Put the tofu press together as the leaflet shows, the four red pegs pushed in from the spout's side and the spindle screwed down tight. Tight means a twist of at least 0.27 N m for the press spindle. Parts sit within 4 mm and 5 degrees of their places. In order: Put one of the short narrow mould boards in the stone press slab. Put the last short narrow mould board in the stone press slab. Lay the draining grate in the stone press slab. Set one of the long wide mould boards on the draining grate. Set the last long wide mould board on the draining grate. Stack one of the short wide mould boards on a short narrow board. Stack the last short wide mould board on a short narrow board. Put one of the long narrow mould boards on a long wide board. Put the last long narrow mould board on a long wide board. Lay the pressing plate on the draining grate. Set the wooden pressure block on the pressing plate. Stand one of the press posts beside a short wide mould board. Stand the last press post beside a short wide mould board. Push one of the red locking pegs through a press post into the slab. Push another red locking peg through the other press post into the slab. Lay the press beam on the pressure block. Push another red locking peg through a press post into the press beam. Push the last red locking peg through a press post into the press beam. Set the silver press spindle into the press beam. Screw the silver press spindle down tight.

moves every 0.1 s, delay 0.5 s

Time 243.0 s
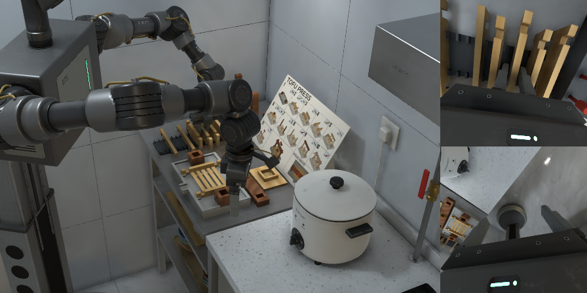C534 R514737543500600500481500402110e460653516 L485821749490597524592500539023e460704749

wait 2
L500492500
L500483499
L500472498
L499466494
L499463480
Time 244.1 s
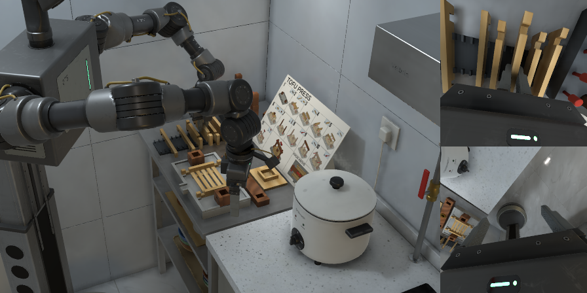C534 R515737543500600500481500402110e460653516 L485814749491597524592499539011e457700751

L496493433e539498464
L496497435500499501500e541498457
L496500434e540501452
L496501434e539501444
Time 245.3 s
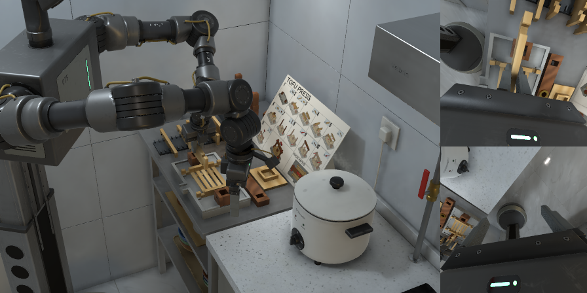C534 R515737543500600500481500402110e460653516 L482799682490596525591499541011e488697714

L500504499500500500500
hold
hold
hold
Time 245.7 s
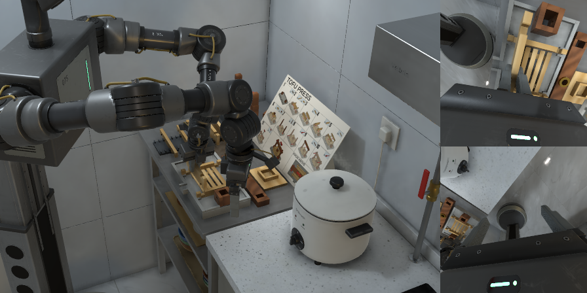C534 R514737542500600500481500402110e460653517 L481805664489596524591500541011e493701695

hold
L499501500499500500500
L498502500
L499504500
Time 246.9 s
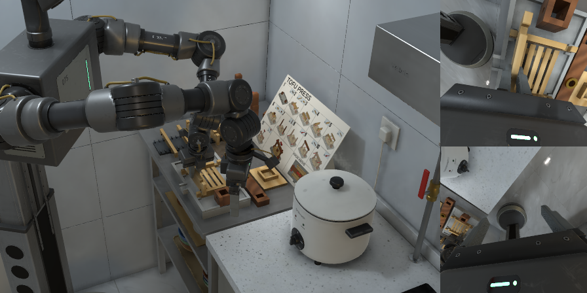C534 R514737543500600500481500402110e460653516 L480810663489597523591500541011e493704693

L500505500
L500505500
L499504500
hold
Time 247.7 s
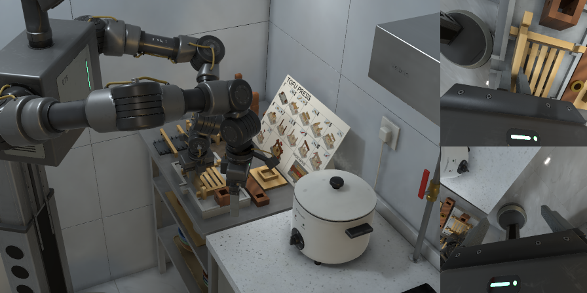C534 R514737543500600500481500402110e460653516 L480814663489597523591500541011e492708693

hold
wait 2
L500494500
L500486500
L501477503
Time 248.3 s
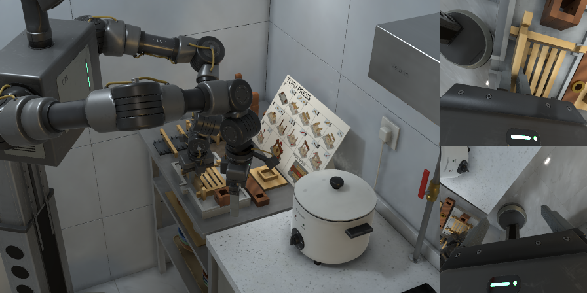C534 R514737543500600500481500402110e460653516 L480815663489597523591500541015e492708692

L501473508
L505476522499500499500
L509484538498500499500
L512491553496500499500
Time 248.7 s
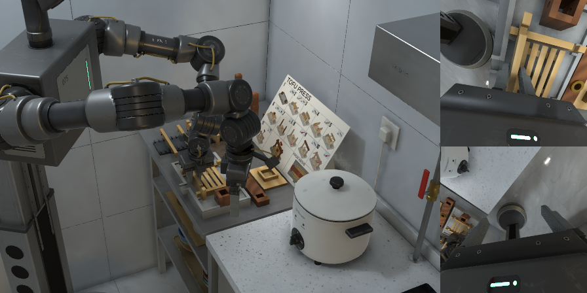C534 R514737543500600500481500402110e460653516 L480813663489597523591500541022e492708693

L515495562495501498500e475483566
L515498567494501498500e466488569
L516500566495501497500e460496565
L515502566495500497500
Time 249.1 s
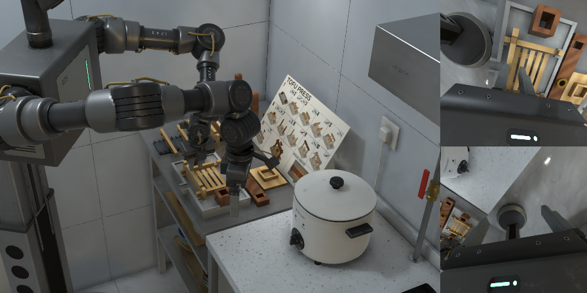C534 R514737542500600500481500402110e460653516 L482803669491597522591499541022e492700699

L515502566495500497500
L516503566494501497500
L516504566494501498500
L516506565495501498500
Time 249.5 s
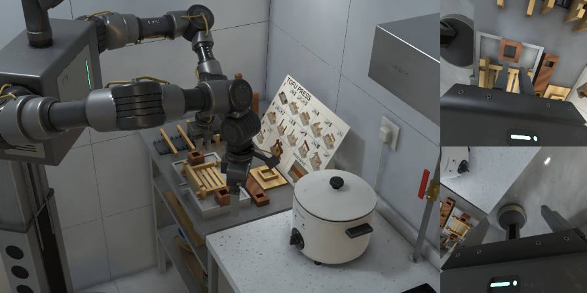C534 R515737543500600500481500402110e460653516 L488802695493599515591500540022e483694725

L516507564495500497500
L514509558496500497500
L511511549
L508512535499501499500
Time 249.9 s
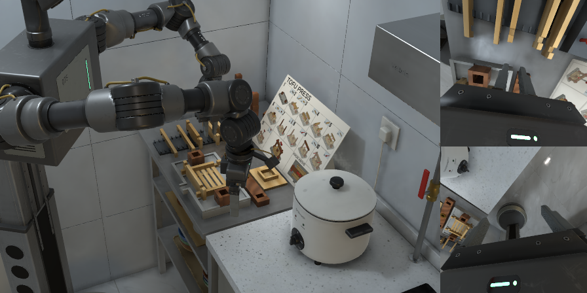C534 R514737543500600500481500402110e460653516 L494803722497600507592500540022e465693746

L506512522
L503509509
hold
hold
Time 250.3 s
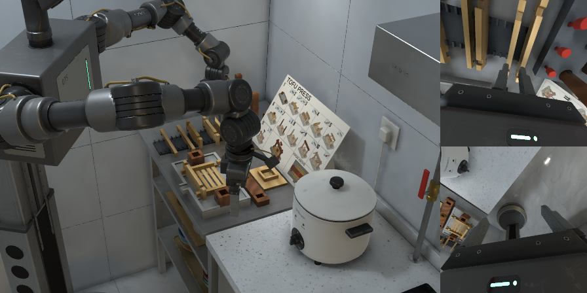C534 R514737543500600500481500402110e460653516 L500806747500600501592500540022e456694753

L500499500
hold
hold
L499506500
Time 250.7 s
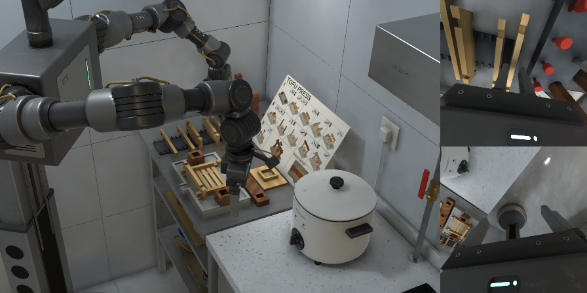C534 R515737543500600500481500402110e460653516 L502811756500600500592500539022e457697752

L499512500
L499518499
L500521499
L500518500
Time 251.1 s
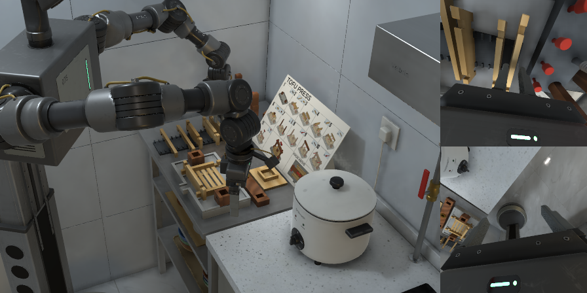C534 R514737543500600500481500402110e460653516 L502811756500600500592500539022e457697752

L500513500
L500507500
hold
L500500500
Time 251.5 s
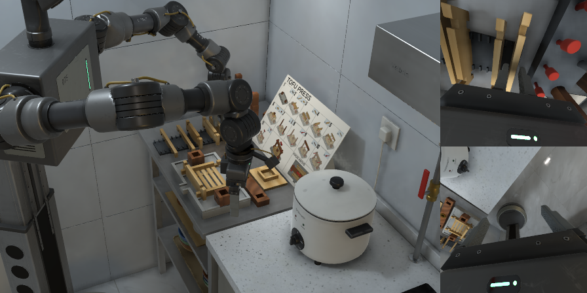C534 R514737543500600500481500402110e460653516 L502816756500600500592500539022e459700750

L499500500500499500478
hold
L500500500
hold
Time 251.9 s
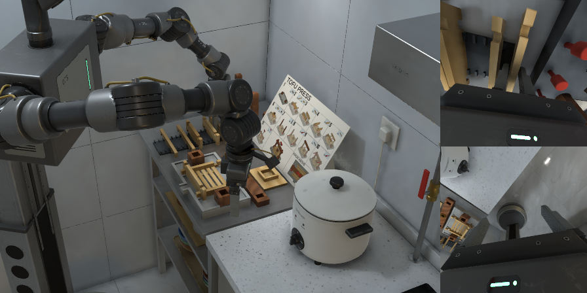C534 R515737543500600500481500402110e460653516 L502821756500600500592500539022e460704748

hold
hold
L500491500
L500482499
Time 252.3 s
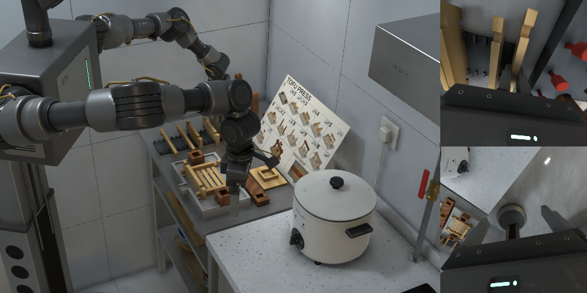C534 R514737543500600500481500402110e460653516 L502821756500600500592500540012e460705748

L500473496
L500467490
L500468473
L501474455
L503482441
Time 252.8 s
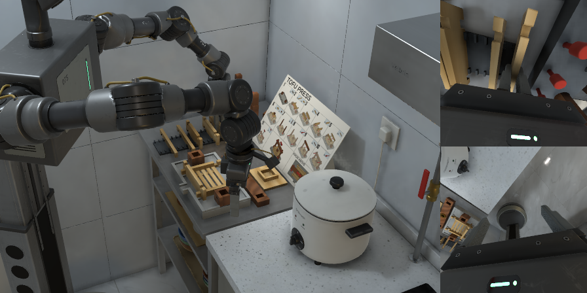C534 R515737543500600500481500402110e460653516 L502819756500600500592500540011e460704748

L503488434
L504493431
L503496431
L502498431500499500500
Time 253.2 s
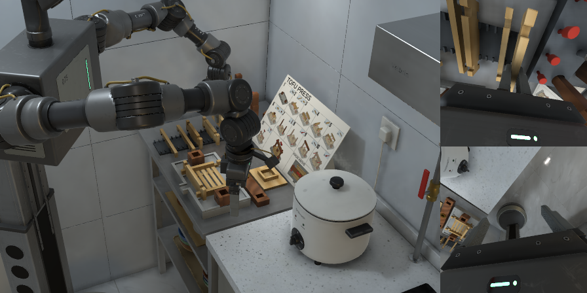C534 R514737543500600500481500402110e460653516 L502807748501600500592499540011e457696753

L502499432e531505467
L502501432e532507462
L503503434499500500500e531508459
L502507442
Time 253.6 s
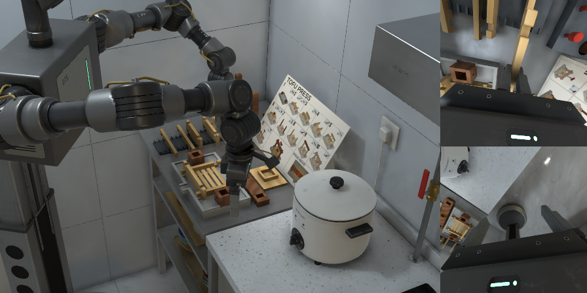C534 R515737543500600500481500402110e460653516 L504802721500600500592500540011e462694749

L503508453
L501510468
L500511482
L499508492
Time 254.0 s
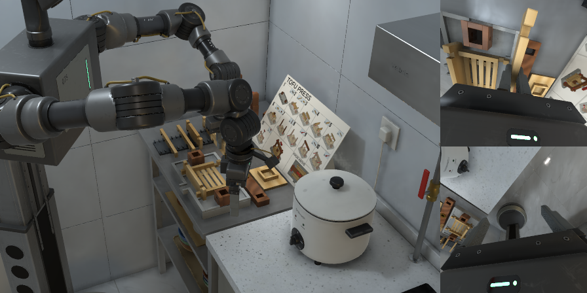C534 R514737543500600500481500402110e460653516 L505802693500600501591499541011e475696735

hold
hold
hold
hold
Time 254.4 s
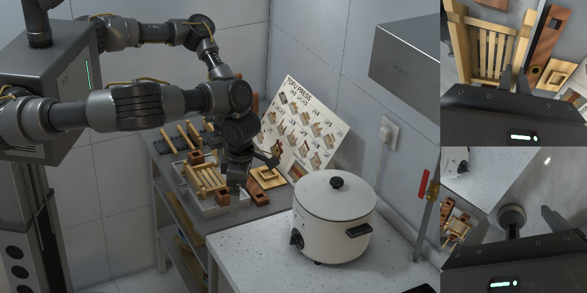C534 R515737542500600500481500402110e460653516 L506806675500600500591500541011e483701721

L500500501500499500500
L501501501500499501500
L501503501500499501500
L501504500
L500505500
L500505499
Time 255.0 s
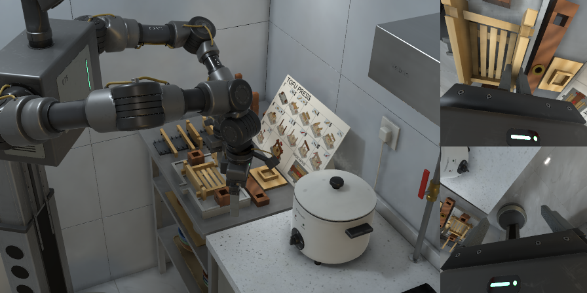C534 R514737543500600500481500402110e460653516 L506807674501600500591500541011e484702719

L499506499
L500506500
L500506500
L500505500
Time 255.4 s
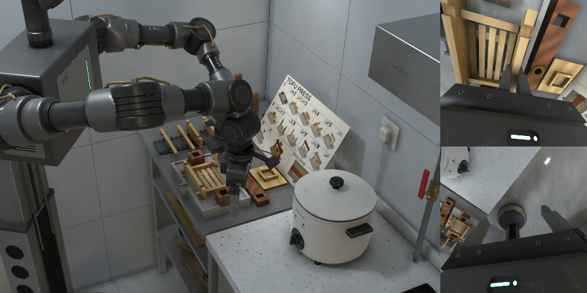C534 R514737543500600500481500402110e460653516 L506809674500600500591501542011e484703719

L499505500
L500506500
L500506500
L500505500
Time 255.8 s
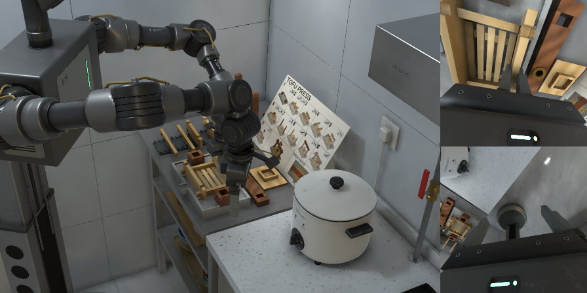C534 R514737543500600500481500402110e460653516 L506811674500600500591500542011e484705718

L500504500
hold
hold
hold
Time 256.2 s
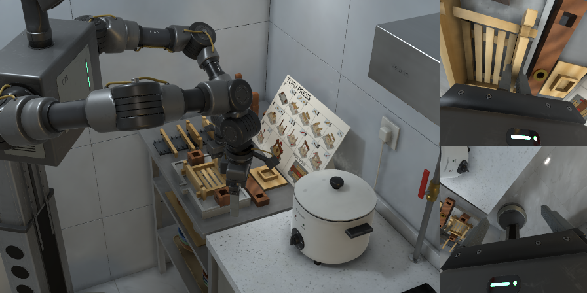C534 R514737543500600500481500402110e460653516 L506814674500600500591501542011e484706717

L499501500500500500511
hold
hold
hold
L500498500
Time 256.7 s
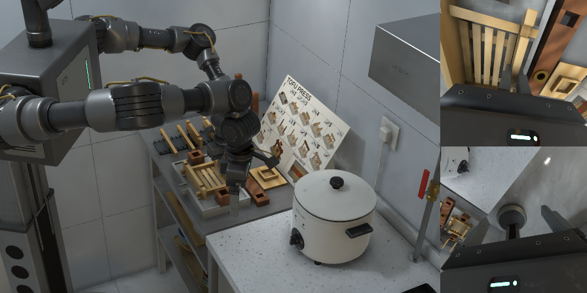C534 R514737543500600500481500402110e460653516 L506815674500600500591500542011e484707717

L500492500
L500484500
L499476503
L497472509501500500500
L491476523502500501500
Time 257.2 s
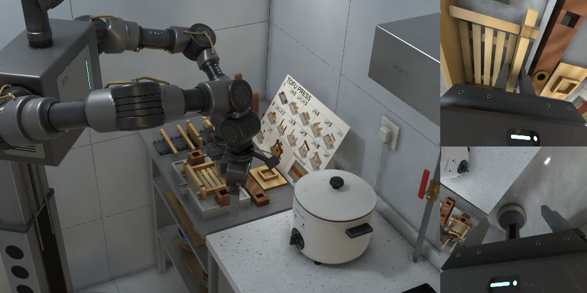C534 R514737543500600500481500402110e460653516 L506815674500600500591500542022e484708717

L485483537503500502500
L479491550505501503500
L475496558506501503503e478488534
L474499562507501503500
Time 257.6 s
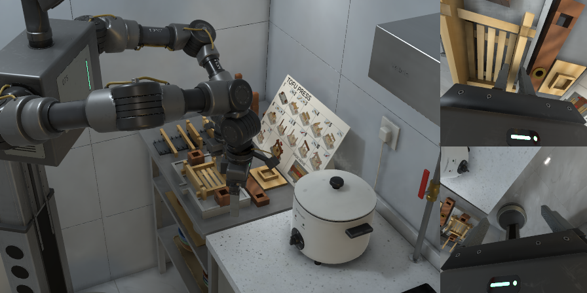C534 R515737543500600500481500402110e460653516 L506810675500600500591500542022e484704719

L474501563507501503500
L474503562507501503500
L474504562507500503500
L474505561507500503500
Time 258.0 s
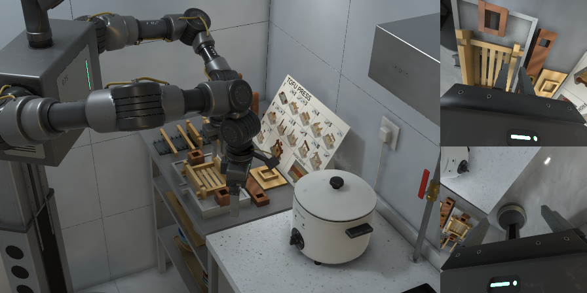C534 R514737542500600500481500402110e460653516 L500802688498600504591500541022e479698730

L476507558506501503500
L480510550505501502500
L483512540504500502500
L489512527
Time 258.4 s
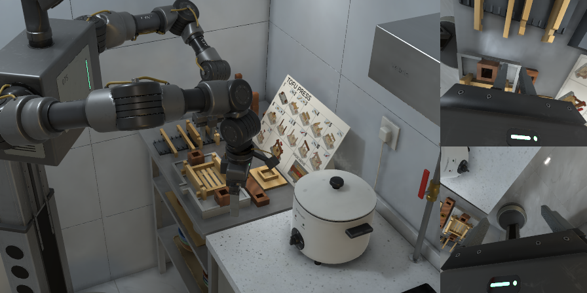C534 R514737543500600500481500402110e460653516 L490802714494599514592500540025e467695744

L495511515501500500500
L498507505
hold
hold
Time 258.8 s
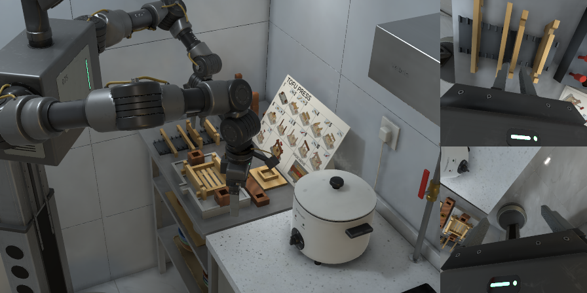C534 R514737543500600500481500402110e460653516 L480805738490597522592500539025e456695753

hold
hold
L500506500
L500513500
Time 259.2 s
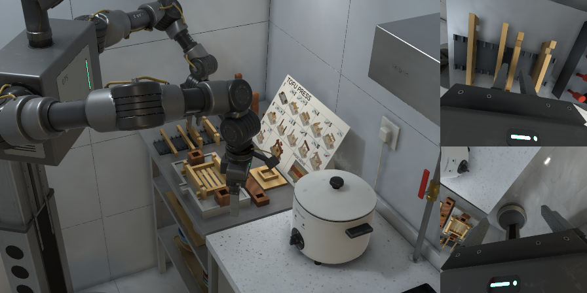C534 R514737543500600500481500402110e460653516 L477810746489597524592500540025e453697755

L500519500
L500520500
L500518499
L500513499
L500507500
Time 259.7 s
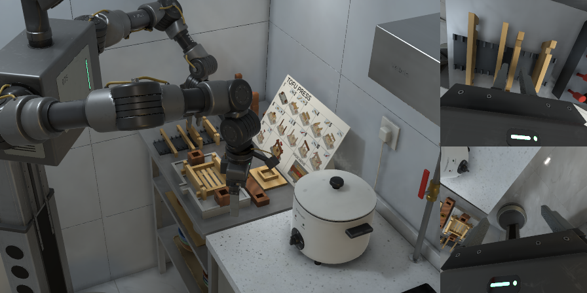C534 R514737543500600500481500402110e460653516 L477811746490597524592500540025e453697755

L499503500
hold
hold
L500500500500500500475
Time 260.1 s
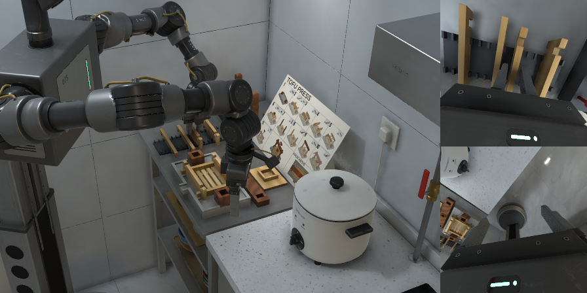C534 R515737543500600500481500402110e460653516 L477819746489597524592500540025e456702752

hold
hold
hold
hold
hold
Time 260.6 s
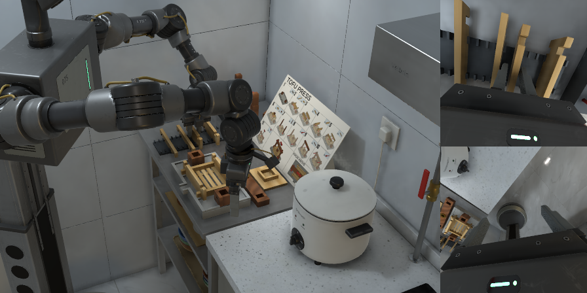C534 R514737543500600500481500402110e460653516 L477821746490597524592500540025e457703751

hold
hold
L500491500
L500481499
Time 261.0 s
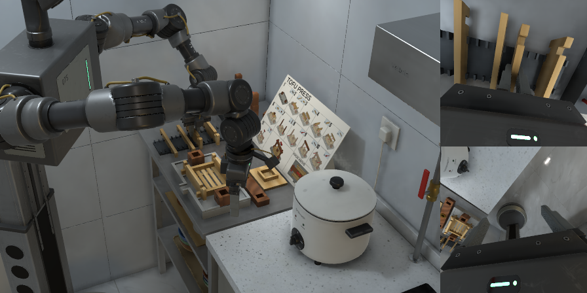C534 R514737543500600500481500402110e460653516 L477821746489597524592500540011e457703751

L500471496499497499500
L500465492499492499500
L502465479498481498500
L504470466497470497500
L506478457497464497500e513493492
L507484454497463499500
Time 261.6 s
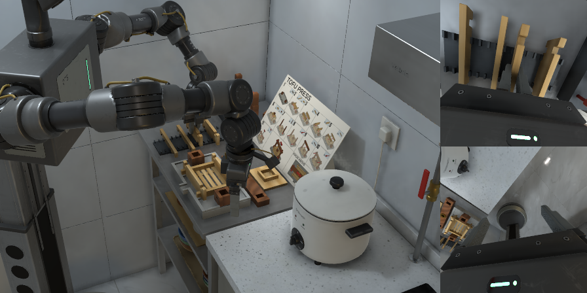C534 R515737543500600500481500402110e460653516 L477816745490597524592500540011e455701752

L507488451498462500500
L505492451498461500500
L505494451498462501500
L506495451498462502500
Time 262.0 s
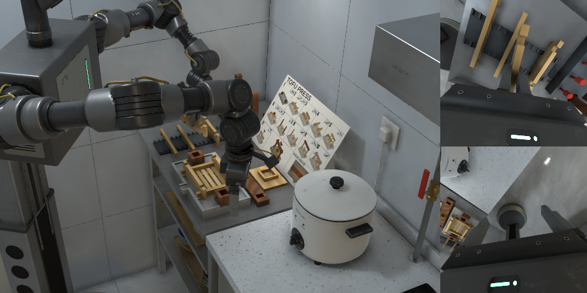C534 R514737543500600500481500402110e460653516 L478802735488598517575498566011e453695755

L506497452499462503500
L506499452500463504500
L506501454500469504500e519506480
L506504459500476504500
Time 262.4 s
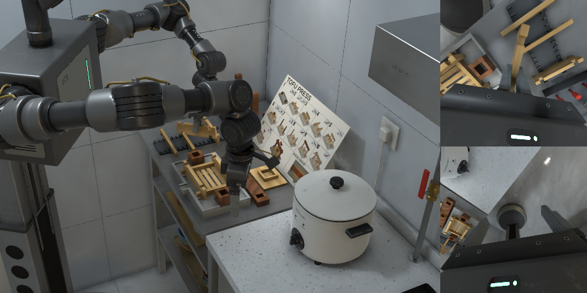C534 R515737543500600500481500402110e460653516 L481798715482598505529500596011e460694750

L505508470500485502500
L502511483500493501500
L501508493
hold
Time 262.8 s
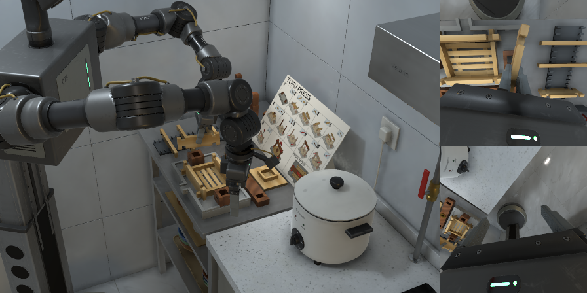C534 R514737543500600500481500402110e460653516 L483797695478597494477501597011e467698743

hold
hold
hold
hold
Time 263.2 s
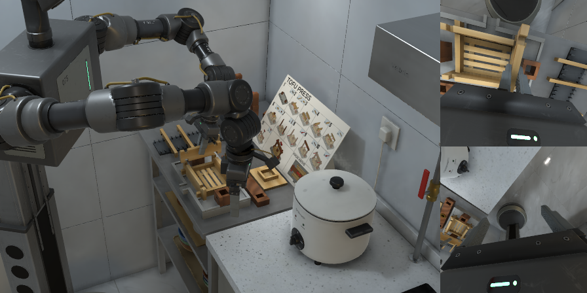C534 R515737542500600500481500402110e460653516 L485801684476597490459500591011e473701736

L500500500499500500500
L501501500499499500500
L501503500
L500505500
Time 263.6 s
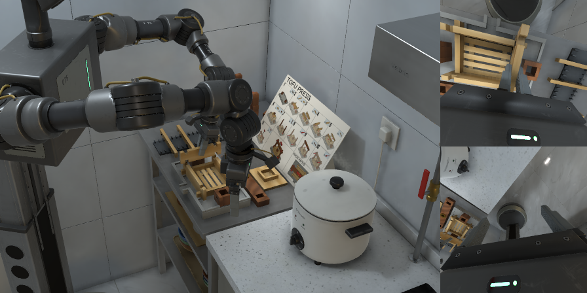C534 R514737543500600500481500402110e460653516 L485801684477597490459500591011e474702735

L500505500
L500505500
L500505500
L499505500
